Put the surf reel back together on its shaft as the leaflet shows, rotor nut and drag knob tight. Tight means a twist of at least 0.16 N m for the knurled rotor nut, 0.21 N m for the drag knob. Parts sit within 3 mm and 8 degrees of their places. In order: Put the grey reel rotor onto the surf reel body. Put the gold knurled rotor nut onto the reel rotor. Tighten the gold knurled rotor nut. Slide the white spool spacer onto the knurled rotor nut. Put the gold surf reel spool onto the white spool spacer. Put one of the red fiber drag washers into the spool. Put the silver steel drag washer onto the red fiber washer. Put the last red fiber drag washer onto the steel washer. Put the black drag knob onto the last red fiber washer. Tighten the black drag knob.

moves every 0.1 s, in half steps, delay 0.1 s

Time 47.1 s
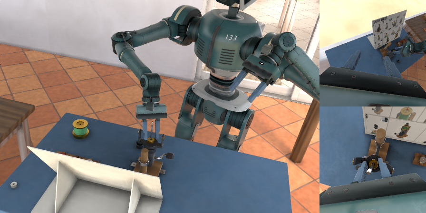C534 R512702491511591461404500472032e474647580 L579637473443570458441500581068e668645482

R504500501500402500500
R506504502498400499500
R503508503498400499500
R500510504498410499500
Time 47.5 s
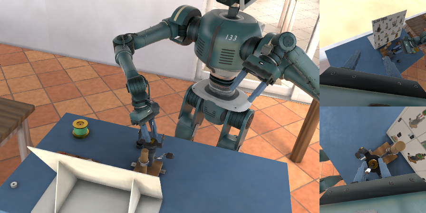C534 R512703491534592479447500415032e476649578 L579637473443570458441500581068e668645482

R503512503498426499500
R501510503500454500500
hold
hold
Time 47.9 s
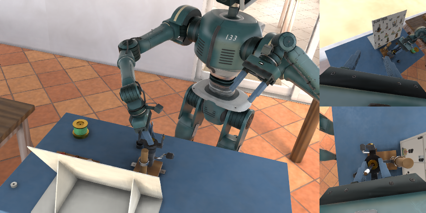C534 R512705492541591496489500401032e483650569 L579637473443570458441500581068e668645482

R500500500500500500467
hold
hold
hold
